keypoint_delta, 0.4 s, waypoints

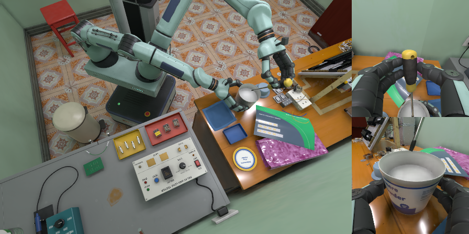R 364 847 497, 92 34 -21, -23 1 -97, 99, tips 0 -62 177, 15 60 178, -15 60 178. L 425 619 438, 35 45 -82, -89 -13 -45, 26, tips 0 24 176, 15 -25 178, -15 -25 178. Camera 896, 0 91 41, 100 0 0

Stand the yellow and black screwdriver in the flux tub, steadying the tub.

R500500501496500481506500520t500541493i500466496m500466496 L499512502513500506488497494t500465482i500529488m500529488
